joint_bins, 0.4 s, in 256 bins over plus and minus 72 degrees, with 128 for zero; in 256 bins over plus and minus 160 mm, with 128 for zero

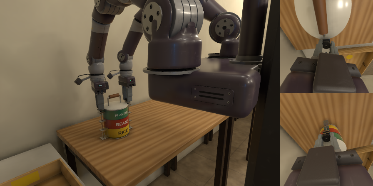R joints -14 46 29 73 0 31 117, 497 -83 176, 0 0 -100, -98 22 0, 27. L joints -13 50 28 67 0 35 -101, 520 80 176, 0 0 -100, -91 40 0, 27. Torso joints 934. Base. Camera -151 535 444, 65 -72 -26, -75 -66 -3

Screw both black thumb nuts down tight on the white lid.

128 128 128 128 128 128 200 1 128 128 128 128 128 128 56 0 128 128 128 128
